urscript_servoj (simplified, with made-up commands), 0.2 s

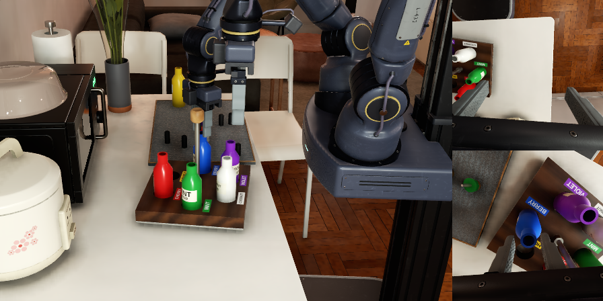R joints -30 50 -1 96 -23 47 9, 440 9 892, -1 0 -100, -60 80 0, 36. L joints 0 -2 -16 99 -20 78 -12, 349 383 1109, 0 0 -100, 0 100 0, 110. Torso joints 529. Base. Camera 348 1308 1474, 2 -90 -44, -100 -3 2
right: servoj([-0.5205, 0.8648, -0.0239, 1.6761, -0.3935, 0.8197, 0.1647])
right: rq_move(172)
left: servoj([-0.0076, -0.0328, -0.2795, 1.7235, -0.3538, 1.3651, -0.2138])
left: rq_move(0)
set_torso([0.529])
set_base([0.000, 0.000, 0.0000])

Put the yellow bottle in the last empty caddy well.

right: servoj([-0.4840, 0.7766, -0.0154, 1.6852, -0.3771, 0.8841, 0.1201])
right: rq_move(144)
set_base([0.000, 0.000, 0.0001])
